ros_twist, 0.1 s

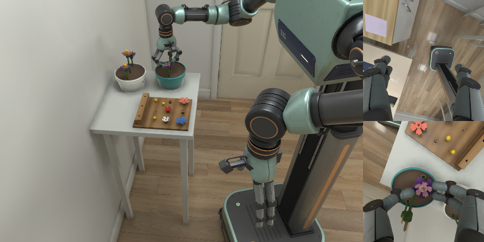R 436 -473 143, 0 0 -100, 96 30 0, 32, tips 0 -25 129, 12 23 130, -12 24 131. L 371 360 337, 0 0 -100, 0 -100 0, 126, tips 0 75 145, 12 -74 147, -12 -74 147. Base. Camera 586 713 931, -12 -71 -69, -98 19 -2

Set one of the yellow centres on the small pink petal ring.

right_twist: {linear: {x: -0.003, y: 0.000, z: -0.001}, angular: {x: 0.00, y: 0.00, z: 0.00}}
right_gripper: {position: 0.035}
right_thumb: {thumb_x: 0.000, thumb_y: 0.000, thumb_z: 0.000}
right_index: {index_x: 0.000, index_y: 0.000, index_z: 0.000}
right_middle: {middle_x: 0.000, middle_y: 0.000, middle_z: 0.000}
left_twist: {linear: {x: 0.000, y: 0.000, z: 0.000}, angular: {x: 0.00, y: 0.00, z: 0.00}}
left_gripper: {position: 0.126}
left_thumb: {thumb_x: 0.000, thumb_y: 0.000, thumb_z: 0.000}
left_index: {index_x: 0.000, index_y: 0.000, index_z: 0.000}
left_middle: {middle_x: 0.000, middle_y: 0.000, middle_z: 0.000}
cmd_vel: {linear: {x: 0.000, y: 0.000}, angular: {z: 0.00}}
